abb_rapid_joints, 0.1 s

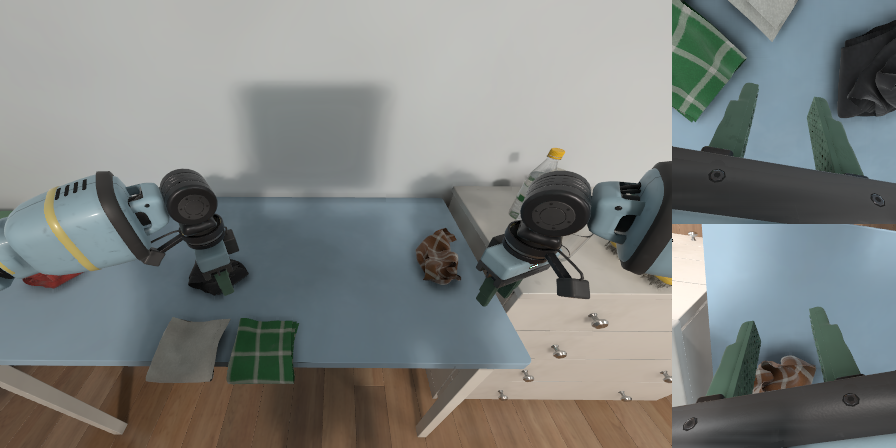R joints 130 57 -112 111 95 -79 32, 471 -296 933, 0 -1 -100, -35 94 0, 40. L joints 108 44 -87 98 85 -90 -7, 522 232 908, -1 0 -100, 87 50 -1, 40. Torso joints 422. Base. Head 0 40. Camera 191 0 1339, 77 0 -64, 0 -100 0
T_ROB_R: MoveAbsJ [130.3,56.5,-111.7,110.6,94.7,-79.1,31.8], vmax, fine, tool0;
T_ROB_R: g_MoveTo 40.2;
T_ROB_L: MoveAbsJ [108.0,43.9,-86.8,97.7,85.1,-89.6,-6.6], vmax, fine, tool0;
T_ROB_L: g_MoveTo 40.3;
Set_torso [421.7];
Set_base [0.0,0.0,0.0];
Set_head [0.0,40.0];

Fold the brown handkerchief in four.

T_ROB_R: MoveAbsJ [130.2,56.6,-111.7,110.4,94.7,-79.0,31.5], vmax, fine, tool0;
T_ROB_L: MoveAbsJ [108.0,43.6,-86.9,97.6,85.0,-89.6,-6.5], vmax, fine, tool0;
Set_base [0.5,-2.0,0.0];
